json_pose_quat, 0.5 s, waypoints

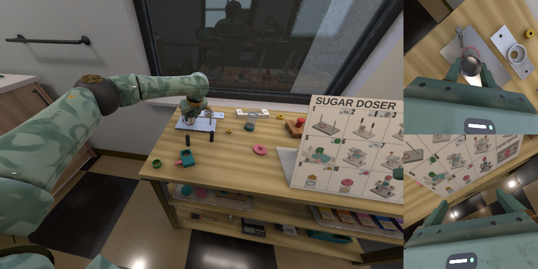R 470 -326 215, 49 -3 -87, -9 -100 -1, 110. L 699 282 63, 29 31 -90, 75 -66 1, 42. Base. Camera 209 31 438, 69 28 -67, 37 -93 0
{"right": {"position": [0.470, -0.326, 0.215], "rotation": [0.005, 0.966, -0.044, 0.253], "gripper": 0.110}, "left": {"position": [0.699, 0.282, 0.063], "rotation": [0.085, -0.889, -0.402, -0.201], "gripper": 0.042}, "base": [0.000, 0.000, 0.000]}

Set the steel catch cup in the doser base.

{"right": {"position": [0.470, -0.326, 0.216]}, "left": {"position": [0.713, 0.298, 0.042], "rotation": [0.087, -0.890, -0.400, -0.203], "gripper": 0.032}}
